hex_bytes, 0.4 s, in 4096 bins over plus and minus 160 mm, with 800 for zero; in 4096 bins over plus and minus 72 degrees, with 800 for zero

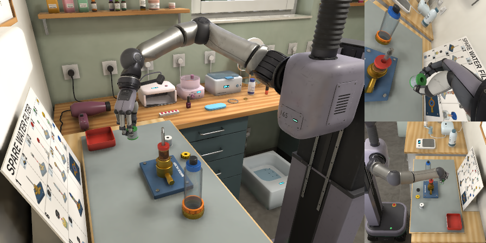R -151 355 660, 1 100 0, -18 0 -98, 25, tips 13 18 105, 20 56 106, 5 55 106, -9 36 48. Base. Camera 533, 0 45 89, 100 1 0

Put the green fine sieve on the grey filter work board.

751813C337FD7FF80BDF4800800800800800800800800800800800800800800800
